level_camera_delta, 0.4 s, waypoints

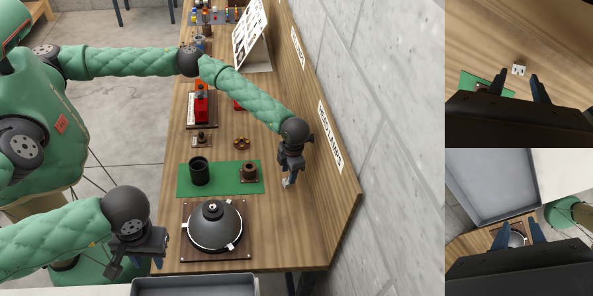R -196 709 341, 0 100 0, -100 0 8, 38. L 191 921 757, 0 100 0, 29 0 -96, 48. Base. Camera 1782, -3 72 70, 100 4 0

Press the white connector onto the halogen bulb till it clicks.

R500500500 L499544500500500500500
